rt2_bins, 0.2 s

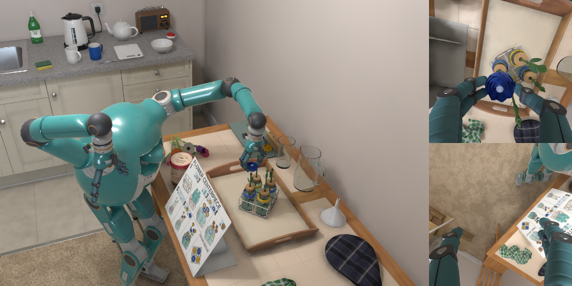R 283 -428 505, 0 0 -100, 0 100 0, 126, tips 0 -75 146, 12 74 147, -12 74 147. L 553 173 259, -1 -1 -100, 54 84 -1, 42, tips 0 30 145, 12 -29 147, -12 -29 146. Base. Camera 1044 -1218 1454, -35 72 -59, 89 46 2

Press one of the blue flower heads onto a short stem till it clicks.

0 128 128 128 128 128 128 0 128 128 128 128 128 128 128 128 128 128 128 123 128 128 128 199 128 128 128 128 128 128 128 128 128 128 128 128
